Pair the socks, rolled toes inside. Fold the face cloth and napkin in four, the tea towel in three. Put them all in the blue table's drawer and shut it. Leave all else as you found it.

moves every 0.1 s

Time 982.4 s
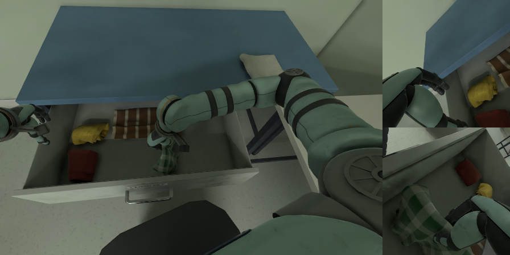C560 R488635312530595512405531490001t513528605i518542605m507542605e567572324 L414603307500600500539500408058t512496604i518425606m504425605e373548229 E476550

hold
R501499500
hold
R501498500
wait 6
R500501499
R499504499501500499500
R498507499501500498500
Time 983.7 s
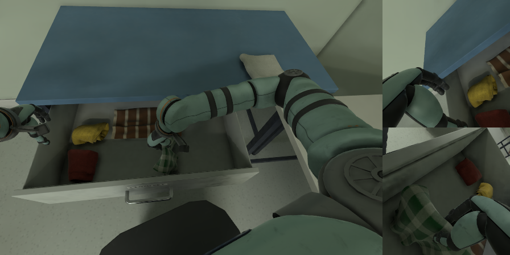C560 R488636312530594512406532490001t513528605i518542605m507542605e567573324 L414603307500600500539500408058t512496604i518425606m504425605e373548229 E476550

R497509499500500498500
R495510498
R493510498500500499500
R492509498
R491508498
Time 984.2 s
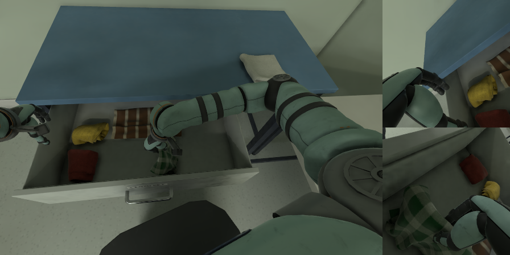C560 R485642311533594512407534490001t513528605i518542605m507542605e562576323 L414603307500600500539500408058t512496604i518425606m504425605e373548229 E476550

R490506498501500502500
R489504498500500503500
R489504498500500503500
R488503498500500503500
R488502498500500503500
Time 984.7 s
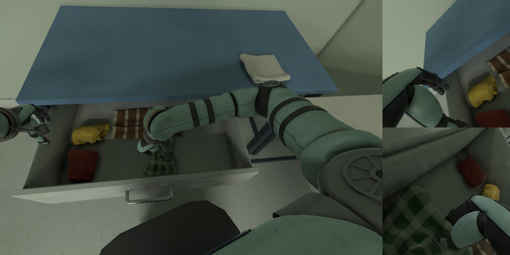C560 R478646311529595512405531490001t513528605i518542605m507542605e557580321 L414603307500600500539500408058t512496604i518425606m504425605e373548229 E476550

R488502498500500504500
R488502498500500504500
R488501498500500504500
R488501498500500504500
R488502498500500504500
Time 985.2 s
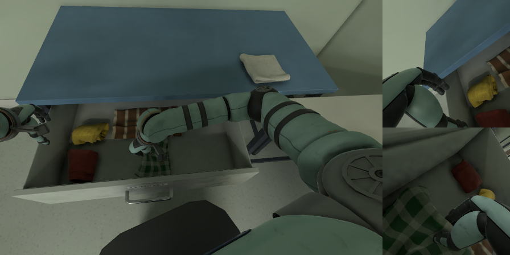C560 R471647310523597511404525490001t513528605i518542605m507542605e553583319 L414603307500600500539500408058t512496604i518425606m504425605e373548229 E476550

R487502497499500504500
R488501498499500504500
R488500498500500505500
R488500498500500505500
R489501498500500505500
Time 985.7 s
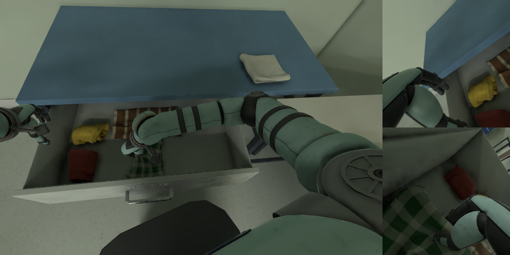C560 R463649309515598510402516490001t513528605i518542605m507542605e550586317 L414603307500600500539500408058t512496604i518425606m504425605e373548229 E476550

R490501498500500505500
R492500498
R495499499500500502500
R498498499500500502500
hold
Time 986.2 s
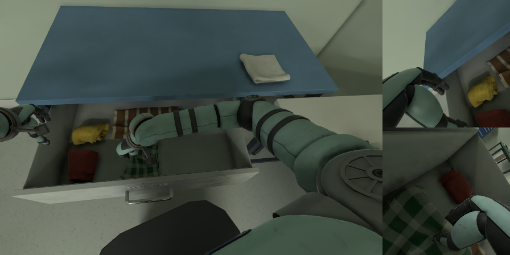C560 R459650309510599510401511490001t513528605i518542605m507542605e548588316 L414603307500600500539500408058t512496604i518425606m504425605e374548229 E476550

hold
hold
hold
R499499500500500501500
R497500500
R496501499500500502500
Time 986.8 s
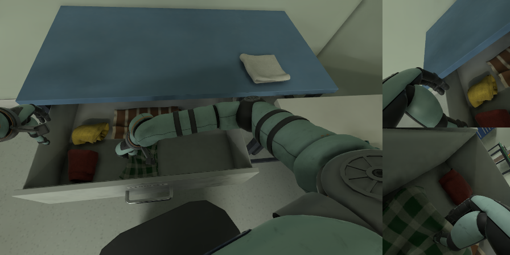C560 R458650309509599510401510490001t513528605i518542605m507542605e548588316 L414603307500600500539500408058t512496604i518425606m504425605e373548229 E476550

R495501500500500504500
R495502500499500504500
R495504500500500504500
R496505500500500505500
R497506499499500505500
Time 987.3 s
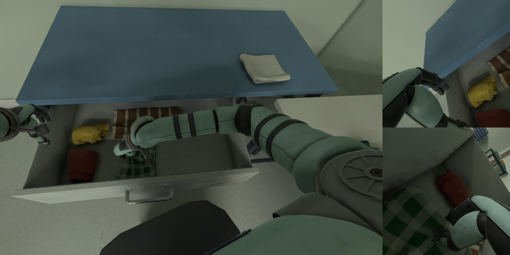C560 R454653309500600509401501490001t513529605i518542605m507542605e548591313 L414603307500600500539500408058t512496604i518425606m504425605e373548229 E476550

R500506499500500504500
R503507499500500504500
R504507500500500504500
R503507500500500503500
R502507499
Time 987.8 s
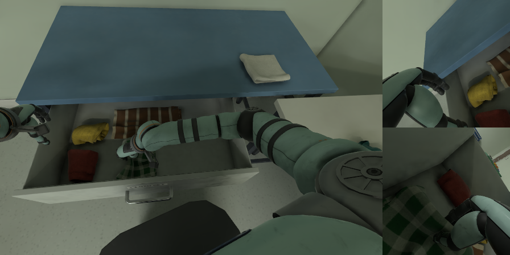C560 R455658309494599509401495489001t513529605i518542605m507543605e550594311 L414603307500600500539500408058t512496604i518425606m504425605e373548229 E476550

R501507499
R500507499
R499507499500500499500
R498507500500500498500
R498506499500500497500
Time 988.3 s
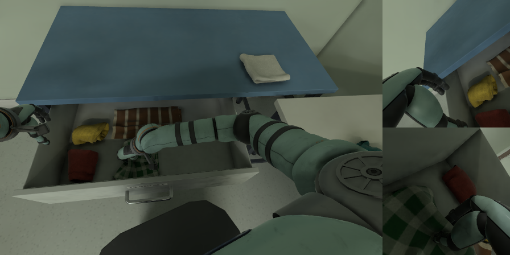C560 R454663309497600508401498489001t513529605i518542605m507542605e548595310 L414603307500600500539500408058t512496604i518425606m504425605e373548229 E476550

R498504499
R499502499501500498500
R500500499
hold
hold
R500500499t503526489i498485493m497493496
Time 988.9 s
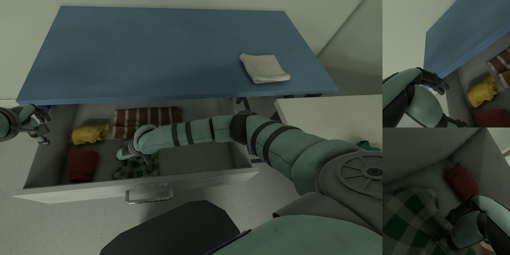C560 R453664309499600509401500489001t513529605i518542605m507542605e546595309 L414603307500600500539500408058t512496604i518425606m504425605e373548230 E476550

R499500499t501504499i500507501m498509501
R498500500t500476502i500527503m500533502
R498500500t501466500i500538500m499535501
R498499499t500462498i499537498m499530499
R498500499t501472494i499531493m498524495
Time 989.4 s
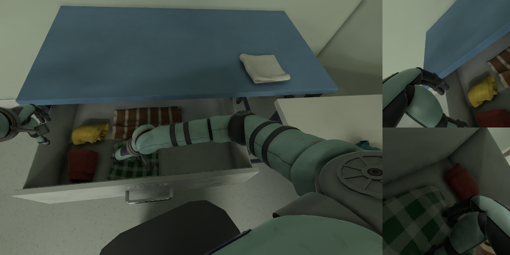C560 R452664309499600509401500489063t513501606i518576607m504576607e544596309 L413603307500600500539500408058t512496604i518425606m504425605e373548230 E476550

R498499499t501482495i499520493m499517495
R498499498t500499500i500502499m499512496
R498498499t499507502i501493502m500498501
R498498499i501491503m500493502
R498499499500500499500t500512503i500487503m501489503
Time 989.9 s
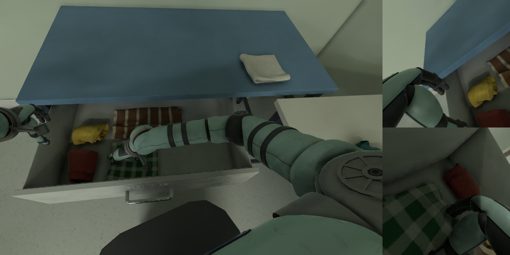C560 R450664308499600509401500489081t513492604i518586604m503588604e543596309 L414603307500600500539500408058t512496604i518425606m504425605e373548229 E476550

R498499499t500520503i500481501m501488501
R497498499t500518503i500484501m500490501
R498499499t500509501i500492500m500495500
R498500499t501502499m500497500
R498500499t501498499i500501500
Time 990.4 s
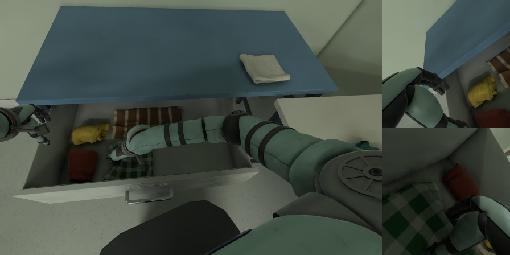C560 R448664308500600509401501489052t512507606i517568606m504576605e540595309 L414603307500600500539500408058t512496604i518425606m504425605e373548230 E476550

R498500499t501497499i500502500
R498500499m500499500
R498500499t500497499
R498499499t500497499
R498499499i500502499
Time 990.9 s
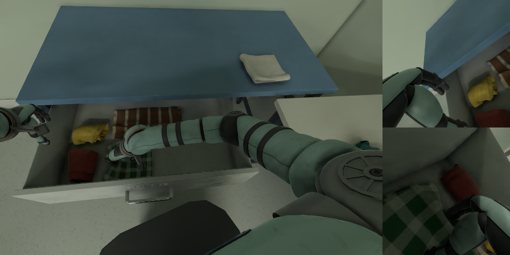C560 R447664308500600509401501489057t512503605i517570606m504575605e539595308 L414603307500600500539500408058t512496604i518425606m504425605e373548230 E476550

R498500499
R498500499i500501500
R498499499m500499500
R498499499
R498499500500500499500
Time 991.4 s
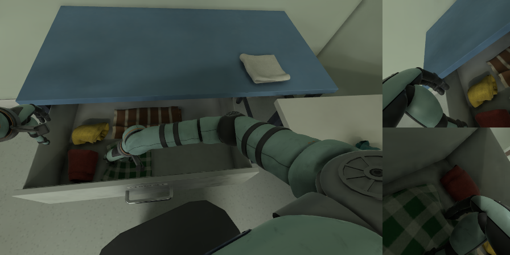C560 R445664308500600509401501489058t512502605i517570606m504574605e537595308 L414603307500600500539500408058t512496604i518425606m504425605e373548230 E476550

R498500500
R499500499t500499500i501508500m500504500
R500500499t500494500i501516499m500509500
Ri501518498m500509500
Ri501513498
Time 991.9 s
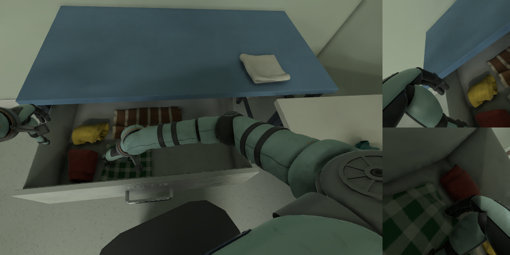C560 R444664308501600509401502489075t512496605i518586605m504582605e536595307 L414603307500600500539500408058t512496604i518425606m504425605e373548229 E476550

Rt501498500i500508498m500503500
Ri500503499
Ri500496501
Rt500499499i500493502
Rm500501500
hold
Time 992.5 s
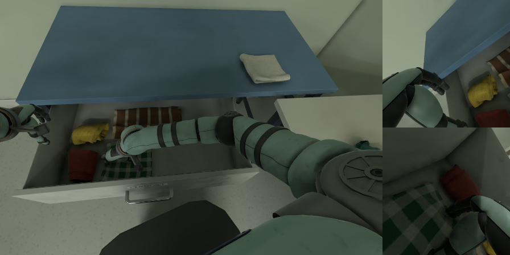C560 R444664308501600509401502489077t513495604i518586605m504584605e536595307 L414603307500600500539500408058t512496604i518425606m504425605e374548229 E476550

Ri500497501
hold
Rt500501500
R501496499i499497500
R501492499500500501500i499496500
R501485500i500499500m500499500
R502480500500500501500i500501500
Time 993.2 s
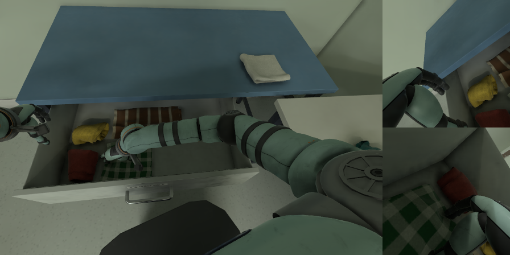C560 R444661308500600509401501489075t513495604i517582605m504584605e537594308 L414603307500600500539500408058t512496604i518425606m504425605e374548229 E476550

R504477500i500502500
R506477500i500501500
R509478500
R512479500
R514480501
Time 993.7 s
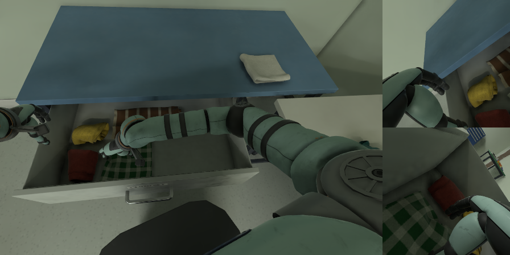C560 R448650308499600509401500489075t513496604i517584605m504584605e543591313 L414603307500600500539500408058t512496604i518425606m504425605e374548229 E476550

R515480501
R516482502
R517483502500501500500
R518484503499502500500
R519485504499502500500
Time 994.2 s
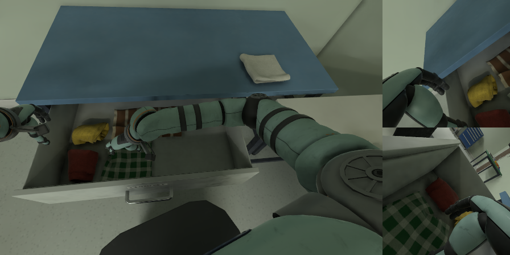C560 R457640309499600509400500491075t513496604i517584605m504584605e552587317 L414603307500600500539500408058t512496604i518425606m504425605e373548229 E476550

R520487504499503500500
R521488504499503499500
R521488504499503499500
R520489504499503500500
R521490504499503500500
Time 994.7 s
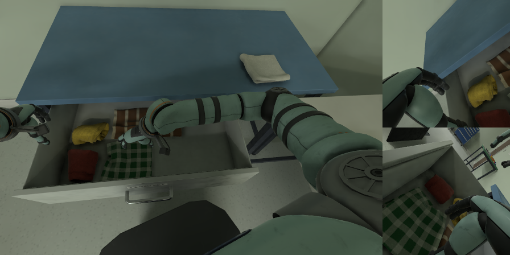C560 R467634312499600507400500497075t513496604i517584605m504584605e563583319 L414603307500600500539500408058t512496604i518425606m504425605e373548229 E476550

R521490505500503500500
R521490505500504500500
R522491505499504499500
R521493504499503499500
R520493504499503500500
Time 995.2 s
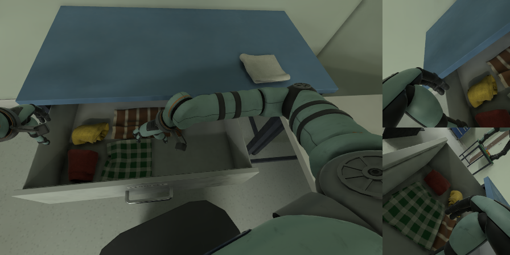C560 R479629315500600506400500503075t513496604i517584605m504584605e575578319 L413603307500600500539500408058t512496604i518425606m504425605e373548229 E476550

R516494504499503500500
R512496502
R506497501500501500500
R502498500
hold
hold
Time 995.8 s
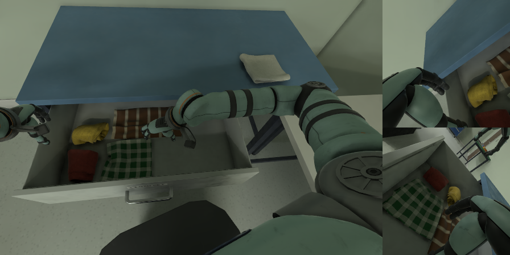C560 R484628316500600505400500507075t513496604i517584605m504584605e580576318 L413603307500600500539500408058t512496604i518425606m504425605e373548229 E476550

R504494500500502500500t500503501i500496500m500496500
R509489501499504500500t500510501i500495501m500497500
R516483503499506500500t500503500i500499500
R521478505499508500500t500505500i500497500m500498500
R523476507498510500500t500497499i500500499m500499500
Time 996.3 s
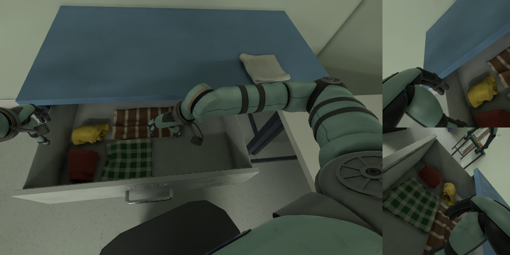C560 R491621318500600504401500516066t513501605i517580606m504580605e587571318 L414603307500600500539500408058t512496604i518425606m504425605e373548229 E476550

R524475508498511500500t500498500
R525476509499511500500
R526477510499510500500
R527479511499511500500
R528480512499511501500
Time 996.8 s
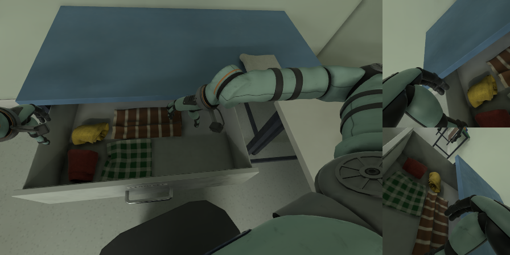C560 R503610323500600502406500534068t513499604i517580605m504580605e600557314 L413603307500600500539500408058t512496604i518425606m504425605e373548229 E476550

R529483513499511501500
R530487514499512500500
R531490515499513499500
R531493515500512499500
R530495516500512500500
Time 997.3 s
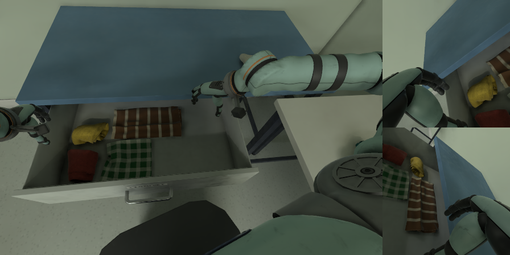C560 R521602332500600500417500557068t513499605i517580605m504580605e612542304 L413603307500600500539500408058t512496604i518425606m504425605e373548229 E476550

R530495518500512500500
R530496519500512500500
R529496519501511500500
R529496520501511499500
R529496521500511499500
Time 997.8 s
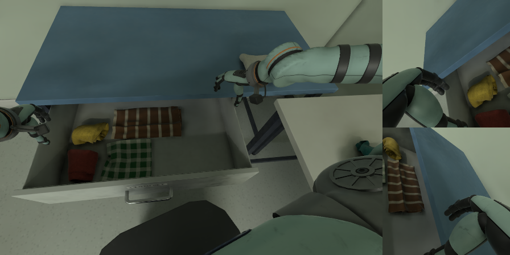C560 R538601343500600500432500573068t513499605i517580605m504580605e616530296 L413603307500600500539500408058t512496604i518425606m504425605e373548230 E476550

R528496521500511500500
R528497521500511500500
R528497521500510499500
R527497521501510499500
R527497522501510500500
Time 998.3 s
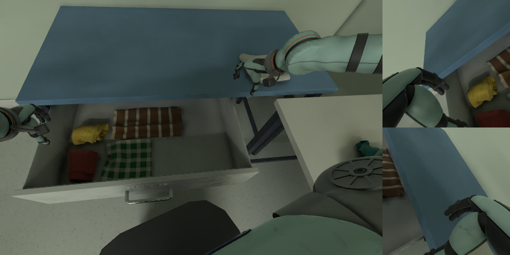C560 R552600354500600500446500584068t513499605i517580605m504580605e617525292 L413603307500600500539500408058t512496604i518425606m504425605e373548229 E476550

R527497522500510500500
R526497522500510500500
R526497523501510500500
R526498523501510499500
R525498523500510499500
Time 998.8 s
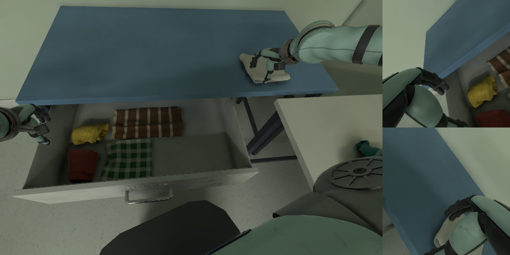C560 R568599369500600500466500594068t513499605i517580605m504580605e617525292 L413603307500600500539500408058t512496604i518425606m504425605e373548229 E476550

R525499523500509500500
R525501524501509500500
R524506524501509499500
R522510523501508499500
R520513521501507499500
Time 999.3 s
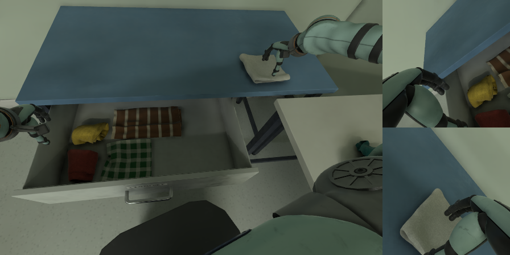C560 R582603382499600500482500598068t513499605i517580605m504580605e616533297 L413603307500600500539500408058t512496604i518425606m504425605e373548229 E476550

R517514519501506499500e494518512
R512511515501504499500
R508506510501503500500
R504502504
hold
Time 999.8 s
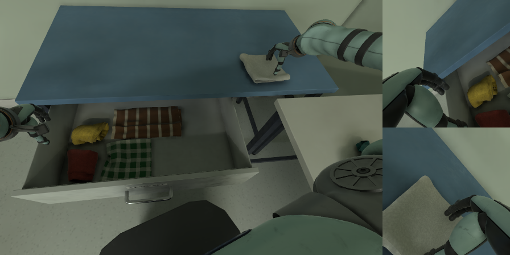C560 R588608389499600500489500599068t513499605i517580605m504580605e614539300 L413603307500600500539500408058t512496604i518425606m504425605e373547229 E476550

hold
hold
hold
R499498499
R498497499
hold
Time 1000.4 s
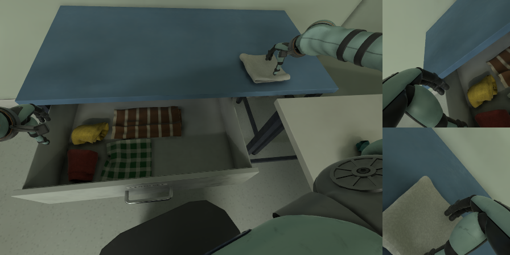C560 R588608390500600500489500599068t513499605i517580605m504580605e614539301 L413603307500600500539500408058t512496604i518425606m504425605e373547229 E476550

hold
hold
R500499499
R499501500
R498502502
R498503502
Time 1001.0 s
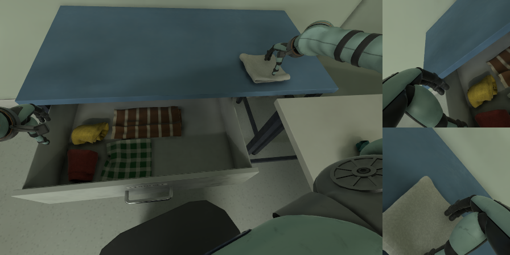C560 R587609391500600500489500599068t513499605i517580605m504580605e614540301 L413603307500600500539500408058t512496604i518425606m504425605e373547229 E476550

R498504502
R498505502
R499505500
R499506499
R500506499
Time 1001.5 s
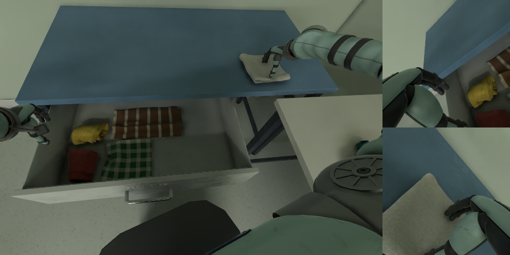C560 R587614392499600500489500599068t513499605i517580605m504580605e613543303 L413603307500600500539500408058t512496604i518425606m504425605e373547229 E476550

R500505499
R500506499
R500506498
R500506498
R500506499i501500501
